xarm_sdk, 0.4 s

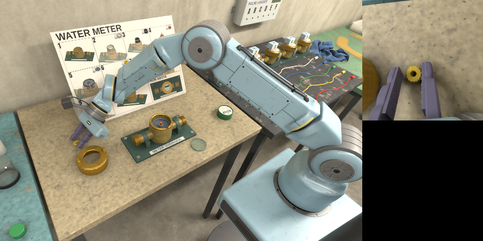R 559 489 17, -13 78 -62, 98 18 1, 27. Camera 27 544 579, 54 -48 -69, -58 -81 11
arm.set_servo_cartesian([558.9, 489.1, 17.2, 179.2, -52.0, 100.7])
arm.set_gripper_position(316)

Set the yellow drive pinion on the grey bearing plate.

arm.set_servo_cartesian([558.9, 489.2, 17.0, 179.3, -52.0, 100.7])
arm.set_gripper_position(190)
